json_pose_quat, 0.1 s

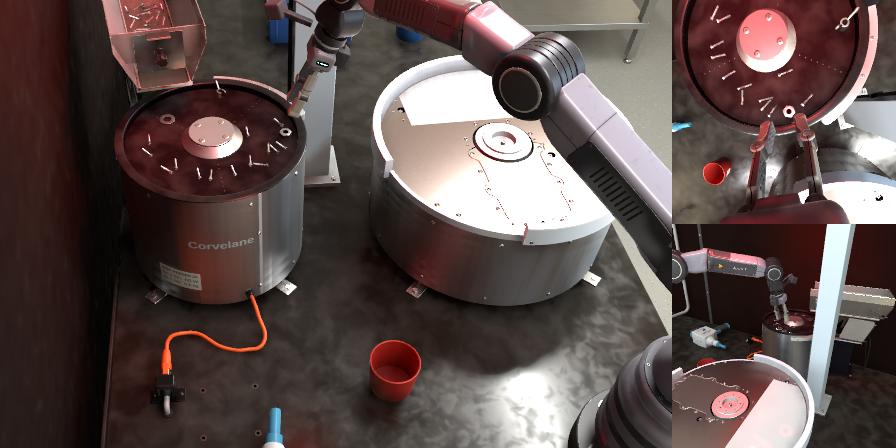R 656 -8 313, 28 26 -93, 68 -74 0, 23. Camera 81 708 1017, 39 -57 -73, -79 -61 6
{"arm": {"position": [0.656, -0.008, 0.313], "rotation": [0.070, -0.914, -0.356, -0.179], "gripper": 0.023}}

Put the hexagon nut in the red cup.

{"arm": {"position": [0.656, -0.017, 0.313], "rotation": [0.073, -0.911, -0.365, -0.181]}}
